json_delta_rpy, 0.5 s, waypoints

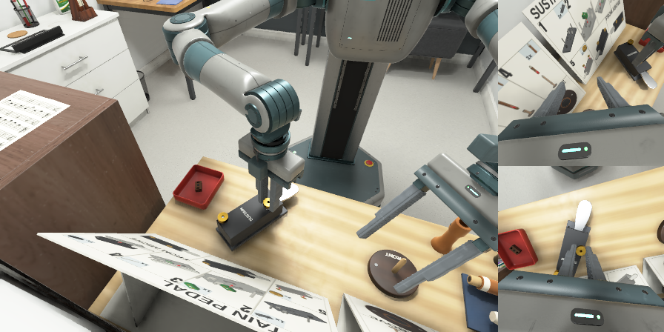R 680 -208 84, 0 0 -100, 50 87 0, 23. L 812 1 183, 36 -54 -76, -83 -56 1, 80. Base. Camera 1035 -145 590, -65 -19 -73, -25 97 -3

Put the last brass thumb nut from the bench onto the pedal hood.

{"right": {"position": {"x": 0.2, "y": 0.1, "z": -8.4}, "rotation": {"roll": -0.2, "pitch": -0.3, "yaw": 0.0}, "grip": 0.00}, "left": {"position": {"x": 0.1, "y": 0.0, "z": -0.2}}}
